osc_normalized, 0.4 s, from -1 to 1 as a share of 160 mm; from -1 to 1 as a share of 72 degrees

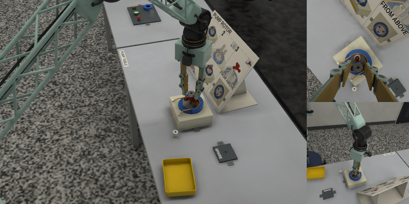R 817 506 143, 0 0 -100, 72 -69 0, 44. Camera 437 -581 1140, 14 72 -68, 97 -22 -3

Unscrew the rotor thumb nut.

[0.000, 0.000, 0.000, 0.000, -0.002, 0.001, 1.00]
